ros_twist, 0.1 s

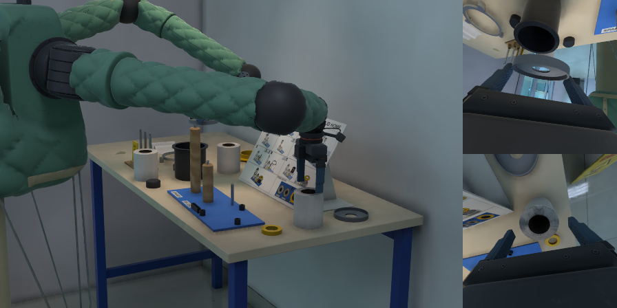R 686 -455 126, 0 0 -100, -32 -95 0, 108. L 734 105 227, -45 58 -68, -78 -62 -1, 103. Base. Camera -720 -1828 697, 61 75 -24, 78 -63 0

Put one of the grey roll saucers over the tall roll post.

right_twist: {linear: {x: 0.000, y: 0.000, z: 0.000}, angular: {x: 0.00, y: 0.00, z: 0.00}}
right_gripper: {position: 0.108}
left_twist: {linear: {x: -0.170, y: -0.161, z: 0.084}, angular: {x: -0.01, y: 0.00, z: 0.36}}
left_gripper: {position: 0.093}
cmd_vel: {linear: {x: 0.000, y: 0.000}, angular: {z: 0.00}}
